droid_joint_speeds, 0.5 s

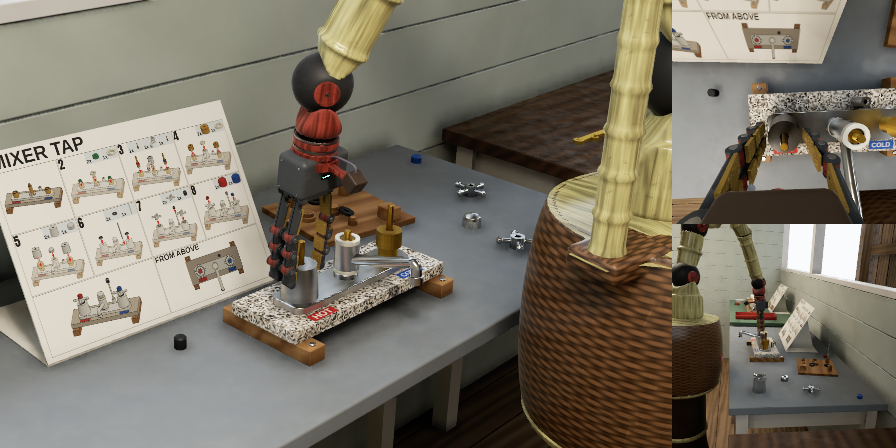R joints -51 13 40 101 -12 22 52, 361 377 111, 11 1 -99, 18 -98 1, 59. Torso joints 294. Base. Camera -809 1242 810, 72 -57 -40, -60 -80 4

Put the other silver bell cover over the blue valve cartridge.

[0.00, -0.04, -0.02, 0.02, 0.02, 0.04, -0.02, 0.51, 0.000, 0.000, 0.000, 0.000]
